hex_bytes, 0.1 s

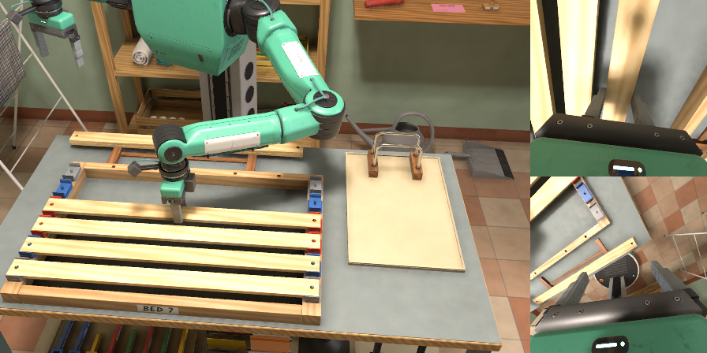R -527 691 1277, 0 100 0, -89 0 46, 110. L -214 952 977, 0 100 0, 9 0 100, 44. Base. Camera 1012, 0 65 76, 100 0 0

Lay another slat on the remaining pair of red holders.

8008008008008008000008007FF8078008008007D0800800800
